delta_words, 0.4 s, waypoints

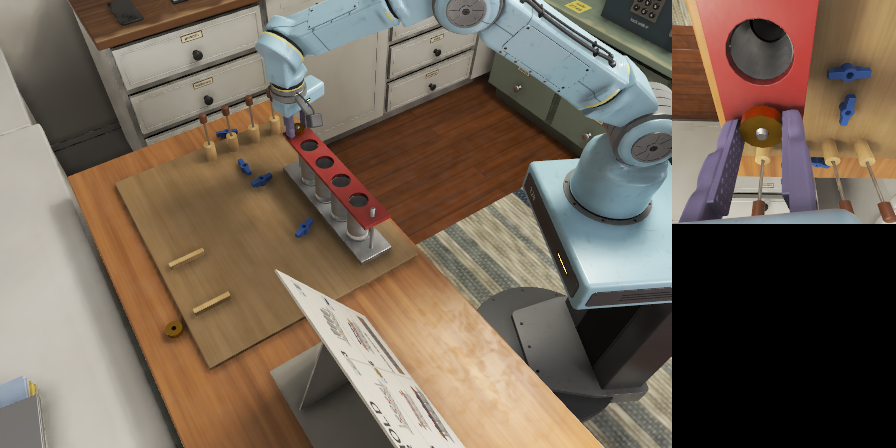R -101 708 851, 0 100 1, -69 0 -73, 29. Camera 1703, -1 76 65, 100 2 0

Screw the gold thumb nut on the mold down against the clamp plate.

R left 4 away 10 cw 51 tipleft 1 close 9
